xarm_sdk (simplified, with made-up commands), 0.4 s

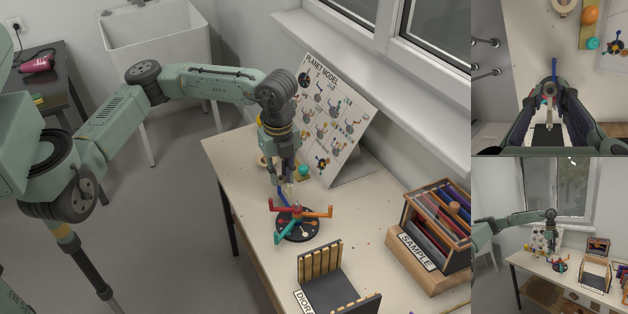R 686 76 126, 0 0 -100, 99 14 0, 23. Base. Camera 523 -578 801, 7 75 -66, 98 -19 -11
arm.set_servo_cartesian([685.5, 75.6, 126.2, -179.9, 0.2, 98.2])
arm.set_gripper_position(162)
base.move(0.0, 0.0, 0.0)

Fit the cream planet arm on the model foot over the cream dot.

arm.set_servo_cartesian([707.8, 17.1, 121.6, -180.2, 0.3, 99.5])
arm.set_gripper_position(109)
base.move(0.1, -0.2, 0.0)
